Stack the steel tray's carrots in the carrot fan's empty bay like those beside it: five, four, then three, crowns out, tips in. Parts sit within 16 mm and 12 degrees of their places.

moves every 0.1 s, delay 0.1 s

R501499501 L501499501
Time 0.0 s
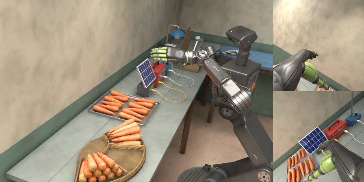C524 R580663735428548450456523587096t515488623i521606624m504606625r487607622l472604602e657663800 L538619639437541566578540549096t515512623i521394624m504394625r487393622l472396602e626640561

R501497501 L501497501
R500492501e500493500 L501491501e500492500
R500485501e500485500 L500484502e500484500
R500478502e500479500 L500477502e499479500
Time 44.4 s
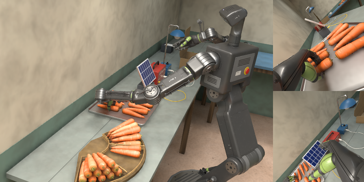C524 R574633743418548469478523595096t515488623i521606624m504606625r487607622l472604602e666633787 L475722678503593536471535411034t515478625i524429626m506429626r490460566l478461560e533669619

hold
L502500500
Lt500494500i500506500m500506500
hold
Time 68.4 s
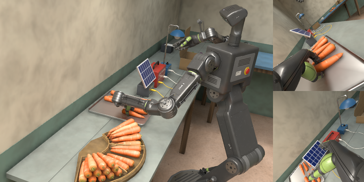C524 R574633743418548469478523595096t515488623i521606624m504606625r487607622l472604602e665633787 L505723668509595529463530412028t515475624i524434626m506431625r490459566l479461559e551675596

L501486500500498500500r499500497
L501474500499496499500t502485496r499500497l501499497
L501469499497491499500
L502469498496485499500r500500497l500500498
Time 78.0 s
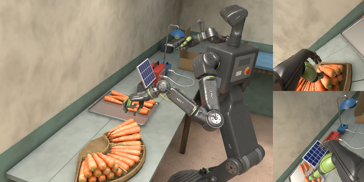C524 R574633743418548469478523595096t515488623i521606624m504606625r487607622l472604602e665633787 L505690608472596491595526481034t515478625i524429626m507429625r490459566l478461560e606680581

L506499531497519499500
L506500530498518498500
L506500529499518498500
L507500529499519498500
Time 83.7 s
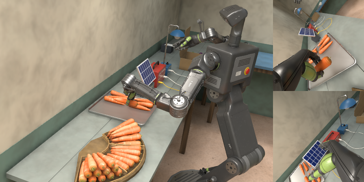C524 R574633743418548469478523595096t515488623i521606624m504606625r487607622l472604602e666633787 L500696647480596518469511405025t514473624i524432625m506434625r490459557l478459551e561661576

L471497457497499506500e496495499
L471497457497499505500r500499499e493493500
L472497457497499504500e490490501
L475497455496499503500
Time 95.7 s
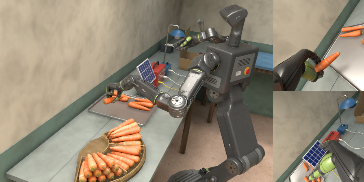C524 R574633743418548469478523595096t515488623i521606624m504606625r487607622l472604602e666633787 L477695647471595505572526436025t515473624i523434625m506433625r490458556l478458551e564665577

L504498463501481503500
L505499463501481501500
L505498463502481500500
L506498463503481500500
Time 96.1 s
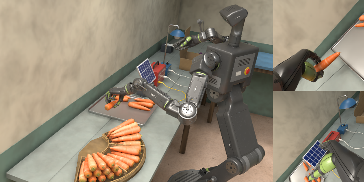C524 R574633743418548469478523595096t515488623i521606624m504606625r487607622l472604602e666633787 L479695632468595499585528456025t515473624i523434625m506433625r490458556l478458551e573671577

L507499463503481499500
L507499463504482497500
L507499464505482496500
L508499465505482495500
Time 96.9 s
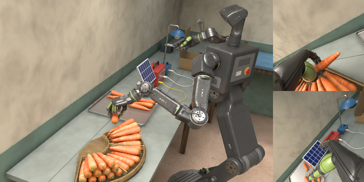C524 R574633743418548469478523595096t515488623i521606624m504606625r487607622l472604602e665633787 L486696602481598499598519510025t515473624i523434625m506433625r490458556l478458551e587678579

L508499469505484491500
L508500470505484490500
L507499470505485490500
L507499470505485490500
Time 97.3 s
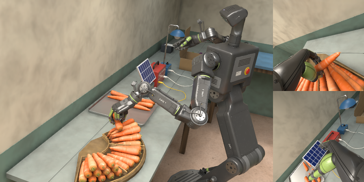C524 R574633743418548469478523595096t515488623i521606624m504606625r487607622l472604602e665633787 L490697588494600504594504534025t515473624i523434625m506433625r490458556l478458551e586677578

L507499471505485489500
L507500471504485488500
L507500472503486488500
L507500471503486488500e487486493
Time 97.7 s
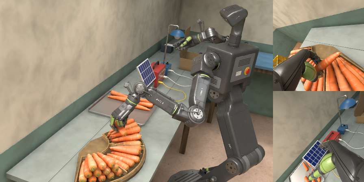C524 R574633743418548469478523595096t515488623i521606624m504606625r487607622l472604602e666633787 L494697574511598514582483555025t515473624i523434625m506433625r490458556l478458551e580673576

L507500471502486487500
L507500471502486487500
L507500471501486488500
L508502470500486487500
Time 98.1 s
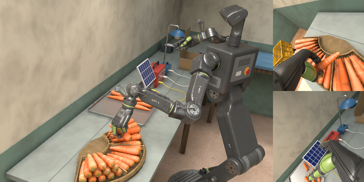C524 R574633743418548469478523595096t515488623i521606624m504606625r487607622l472604602e666633787 L497698564524595521566468568025t515473624i523434625m506433625r490458556l478458551e575668574

L508503470499486487500
L507505473499486489500
L506507476498488490500
L506509482497490492500
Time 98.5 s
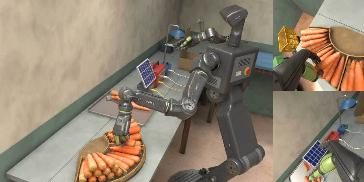C524 R574633743418548469478523595096t515488623i521606624m504606625r487607622l472604602e666633787 L501701550537588528542457580025t515473624i523434625m506433625r490458556l478458551e567661573

L504510490497493495500
L502506496498496498500
hold
hold
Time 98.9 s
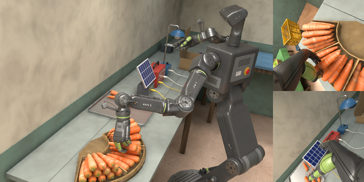C524 R574633743418548469478523595096t515488623i521606624m504606625r487607622l472604602e666633787 L501704548540587529534457584025t515473624i523434625m506433625r490458556l478458551e565660574

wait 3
L501499501
L501499502
hold
hold
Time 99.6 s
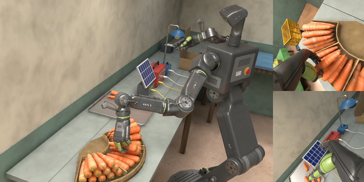C524 R574633743418548469478523595096t515488623i521606624m504606625r487607622l472604602e666633787 L501704548540587528534457584025t515473624i523434625m506433625r490458556l478458551e565660574

hold
L500507500499500499500
L499515500499500498500
L500516500499500499500
L501513500
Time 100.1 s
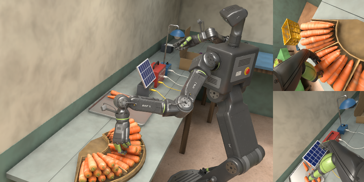C524 R574633743418548469478523595096t515488623i521606624m504606625r487607622l472604602e666633787 L501707548541587528533457584025t515473624i523434625m506433625r490458556l478458551e564660574

L502510500
L502507501t500490498i500505499m500505499r500499500
L501504501t500496499i500502499m500502499
Lt500501500i500499500m500499500r500501500
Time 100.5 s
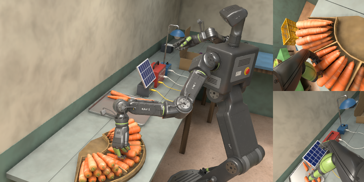C524 R574633743418548469478523595096t515488623i521606624m504606625r487607622l472604602e666633787 L501713548541587527533458584025t515473624i524434625m506432625r490458556l478458551e564662575

Lt500503500i500497500m500497500r500501500
Lm500498500
Li500498500
L501498500t501501500
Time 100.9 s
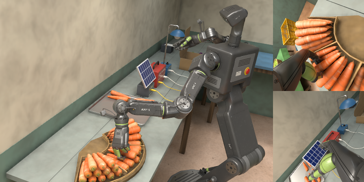C524 R574633743418548469478523595096t515488623i521606624m504606625r487607622l472604602e666633787 L501713548541587527533458584029t514476624i524432625m506430626r490458556l478458551e564662575

L500492500
L499485499
L499477501500501501500i500499500r500502502l500501501
L501472504501503502500t500501500i500498500m500499500r500501506l501502505e503491494
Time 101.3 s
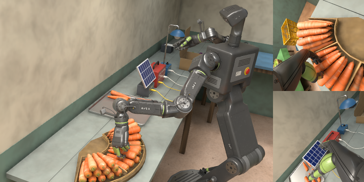C524 R574633743418548469478523595096t515488623i521606624m504606625r487607622l472604602e666633787 L501709547541587527533458584031t515476624i524431625m506429626r490458556l478458551e564661575

L502472509502508505500i500498500r500501505l500502504
L504474515503512509500l501502504
L505478520502514511500r500500502l500501504
L505482523501515512500r500500502
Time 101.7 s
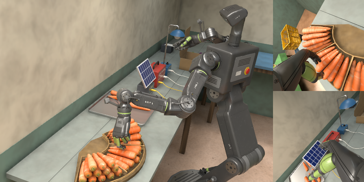C524 R574633743418548469478523595096t515488623i521606624m504606625r487607622l472604602e666633787 L501698552535590524548460578033t515477624i524429625m506429626r490460562l479461556e571662572

L505487526500514512500r500500502l500500503
L506490527499514512500r500500502
L505492528499514512500r500500502
L505494528498514512500r500500502
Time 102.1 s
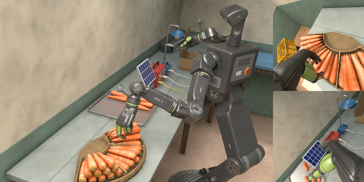C524 R574633743418548469478523595096t515488623i521606624m504606625r487607622l472604602e666633787 L502694561524595517568471568033t515477624i524429625m506429626r490460564l478461559e578667573

L506496528497514512500
L506498528497515512500
L505498528497515511500
L505498528496515510500
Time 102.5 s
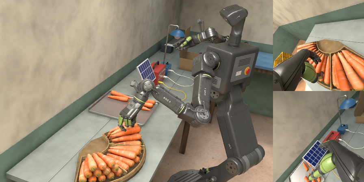C524 R574633743418548469478523595096t515488623i521606624m504606625r487607622l472604602e666633787 L503692574508599507586490550033t515477624i524429625m506429626r490460566l478461559e591675576

L506497528496515510500
L506498529495515510500e521506504
L506498529495515510500
L506498529495516509500
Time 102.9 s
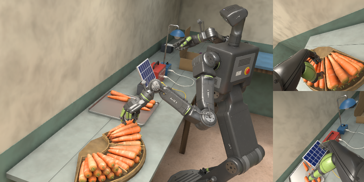C524 R574633743418548469478523595096t515488623i521606624m504606625r487607622l472604602e665633787 L505691586493600499595507530033t515477624i524429625m506429626r490460566l478461559e599678578

L506497530495516508500
L505498531495516507500
L505498531495517506500
L506498532495518505500
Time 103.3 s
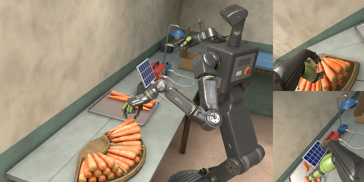C524 R574633743418548469478523595096t515488623i521606624m504606625r487607622l472604602e665633787 L506691597482598495598518509033t515477624i524429625m506429626r490460566l478461559e604679580

L506498533496518504500
L506498534496518504500
L505499534497518503500
L505499534497518501500
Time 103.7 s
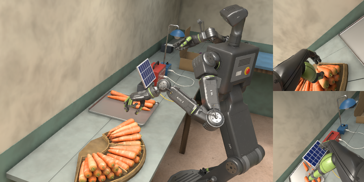C524 R574633743418548469478523595096t515488623i521606624m504606625r487607622l472604602e665633787 L507690611474596493595524481033t515477624i524429625m506429626r490460566l478461559e606678579

L505499534498518500500
L505499534498519499500
L505500534499519498500
L505500534500519497500
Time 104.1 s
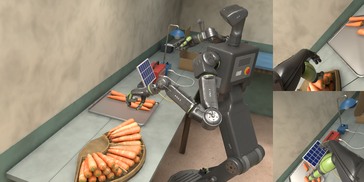C524 R574633743418548469478523595096t515488623i521606624m504606625r487607622l472604602e665633787 L509690626472596496586523455033t515477624i524429625m506429626r490460566l478461559e601675576

L504500533501519496500
L504500532501518496500
L504500532502518496500
L504500532503518496500
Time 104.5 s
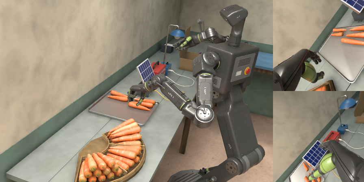C524 R574633743418548469478523595096t515488623i521606624m504606625r487607622l472604602e665633787 L510691641477597504571520433033t515477624i524429625m506429626r490460566l478461559e591671573

L504501531503518496500
L504501531503518496500
L504500531503518496500
L504500532504518496500
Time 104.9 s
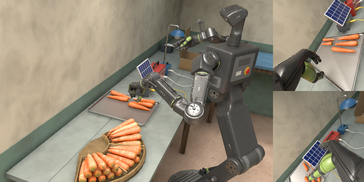C524 R574633743418548469478523595096t515488623i521606624m504606625r487607622l472604602e665633787 L511691656486598514549519415033t515477624i524429625m506429626r490460566l478461559e575667574

L504500531504518497500
L505501531504519497500
L505502531504519498500
L504504532504518498500
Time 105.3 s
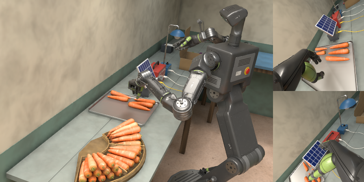C524 R574633743418548469478523595096t515488623i521606624m504606625r487607622l472604602e665633787 L513692670496598521525522406033t515477624i524429625m506429626r490460566l478461559e561663578

L504508531504518499500
L504512530504518500500
L504517526504518501500
L504521522504518502500
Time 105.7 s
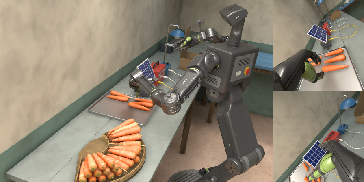C524 R574633743418548469478523595096t515488623i521606624m504606625r487607622l472604602e665633787 L514697684503596527499527404033t515477624i524429625m506429626r490460566l478461559e549662586

L504524515504517503500
L503524509503515503500
L503521504502512503500
L502515502501509503500
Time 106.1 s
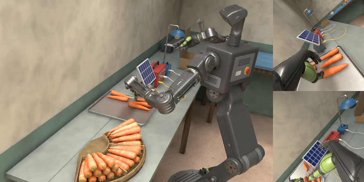C524 R574633743418548469478523595096t515488623i521606624m504606625r487607622l472604602e665633787 L514707690506595530475530408033t515477624i524429625m506429626r490460566l478461559e546669594

L502507500501505502500
hold
hold
L501499500
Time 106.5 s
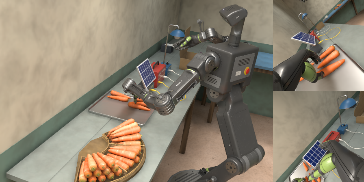C524 R574633743418548469478523595096t515488623i521606624m504606625r487607622l472604602e665633787 L515711690506595530469531410033t515477624i524429625m506429626r490460566l478461559e547670595

hold
hold
L502509501
L502519502500499500500
L502522502
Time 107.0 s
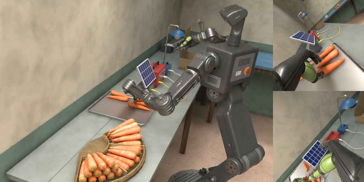C524 R574633743418548469478523595096t515488623i521606624m504606625r487607622l472604602e665633787 L515715691506595530469531410033t515477624i524429625m506429626r490460566l478461559e548672597

L502519502
L502516502
L502512502
L501506501
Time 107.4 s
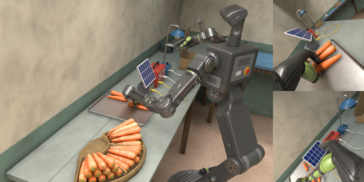C524 R574633743418548469478523595096t515488623i521606624m504606625r487607622l472604602e665633787 L515722692506595530470531410033t515477624i524429625m506429626r490460566l478461559e549675599

hold
hold
Lt500496500i500505500m500506499
hold
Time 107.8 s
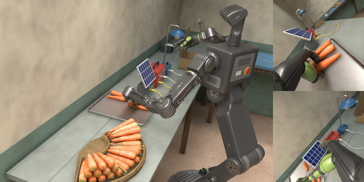C524 R574633743418548469478523595096t515488623i521606624m504606625r487607622l472604602e665633787 L515723692506595530470531410032t515476624i524430625m506429625r490460566l478461559e549676599

Li500505500m500505500
Lt500502500i500505500m500499500
Lt500499500i500501500m500501500
Lt501492499i500502499m500503499r500500499l500500499
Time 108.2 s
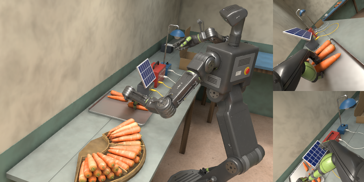C524 R574633743418548469478523595096t515488623i521606624m504606625r487607622l472604602e665633787 L515723692506595530470531410028t515477624i524435626m506432625r490460566l478461559e549676599

Lt501486497i499504498m500506498r500500497l501500497
Lt501485496i499506498m500507497
L501497500i499507498m500508497r500500497l501499497
L501485500500498500500r500500497l501499497
